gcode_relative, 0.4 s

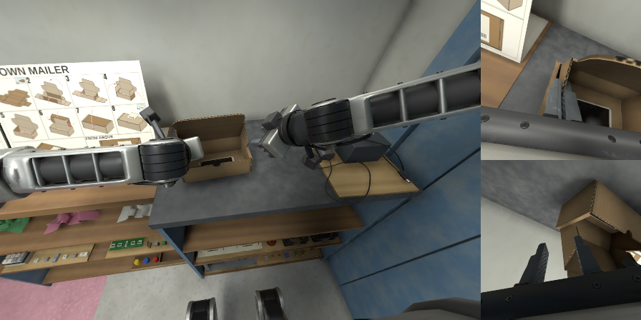R 472 -112 951, 71 30 -64, -64 66 -39, 40. L 481 106 921, 80 11 -59, 18 -98 7, 2. Base. Camera 120 -10 1233, 69 -9 -72, -13 -99 0

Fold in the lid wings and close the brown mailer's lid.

T1 G91 G1 X8.5 Y-2.5 Z-3.0 A-0.9 B-2.6 C13.8 S40.3
T2 G91 G1 X0.0 Y0.0 Z0.0 A0.0 B0.0 C0.0 S0.0
